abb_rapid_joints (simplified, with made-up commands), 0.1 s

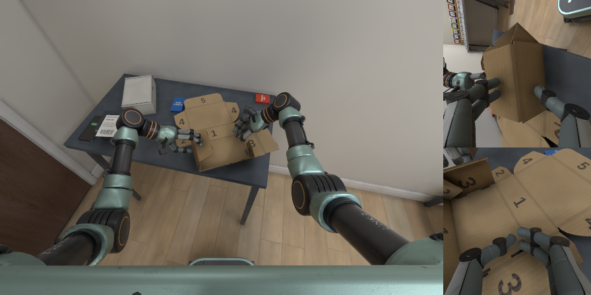R joints 38 -2 55 40 -86 10, 634 -64 821, 10 66 -74, 99 -15 0, 1, tips 0 -10 139, 12 8 142, -12 8 142. L joints 23 7 79 59 -96 -80, 546 105 850, 4 -78 -62, -2 62 -79, 56, tips 0 37 145, 12 -36 146, -12 -36 147. Torso joints 694. Base. Head 0 55. Camera 126 0 1444, 57 0 -82, 0 -100 0
T_ROB_R: MoveAbsJ [38.0,-2.0,55.2,39.7,-85.8,9.5], v10, fine, tool0;
T_ROB_R: g_MoveTo 0.9;
T_ROB_R: Set_thumb [0.0,-10.0,139.4];
T_ROB_R: Set_index [11.5,7.9,141.8];
T_ROB_R: Set_middle [-11.5,8.0,142.0];
T_ROB_L: MoveAbsJ [22.6,7.1,79.2,58.8,-96.1,-80.3], v10, fine, tool0;
T_ROB_L: g_MoveTo 56.0;
T_ROB_L: Set_thumb [0.0,37.3,145.3];
T_ROB_L: Set_index [11.5,-35.9,146.3];
T_ROB_L: Set_middle [-11.5,-35.6,146.6];
Set_torso [693.8];
Set_base [0.0,0.0,0.0];
Set_head [-0.1,55.0];

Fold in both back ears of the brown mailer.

T_ROB_R: MoveAbsJ [40.5,-3.4,50.5,38.9,-84.2,8.1], v200, fine, tool0;
T_ROB_R: g_MoveTo 27.3;
T_ROB_R: Set_thumb [0.0,-23.6,145.0];
T_ROB_R: Set_index [11.5,21.6,146.0];
T_ROB_R: Set_middle [-11.5,21.6,146.3];
T_ROB_L: MoveAbsJ [22.6,7.0,79.2,58.6,-96.2,-80.2], v10, fine, tool0;
T_ROB_L: g_MoveTo 55.3;
T_ROB_L: Set_thumb [0.0,37.6,145.2];
T_ROB_L: Set_index [11.5,-36.3,146.4];
T_ROB_L: Set_middle [-11.5,-34.4,146.6];
Set_base [0.0,-0.1,0.0];
Set_head [0.0,55.0];
